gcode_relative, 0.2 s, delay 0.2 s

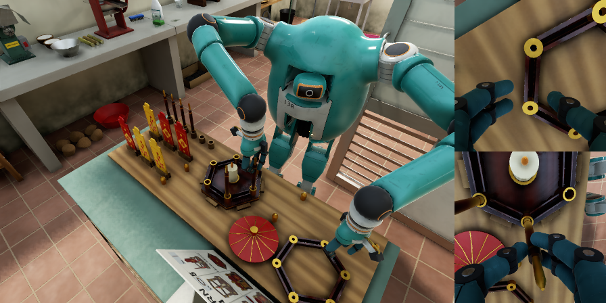R 464 -32 177, -8 4 -100, -98 16 9, 4, tips 0 -10 145, 12 9 147, -12 12 147. L 541 283 84, -1 0 -100, 77 -63 -1, 36, tips 0 27 145, 12 -26 147, -12 -26 147. Base. Camera 960 189 776, -60 -39 -70, -52 85 -2

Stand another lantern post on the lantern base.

T1 G91 G1 X0.0 Y-0.2 Z1.5 A0.0 B0.0 C0.0 S9.3
T1 M100 (thumb) 0.0 -2.6 0.3
T1 M100 (index) 0.0 3.3 -0.6
T1 M100 (middle) 0.0 4.4 0.4
T2 G91 G1 X0.0 Y0.0 Z0.0 A0.0 B0.0 C0.0 S35.8
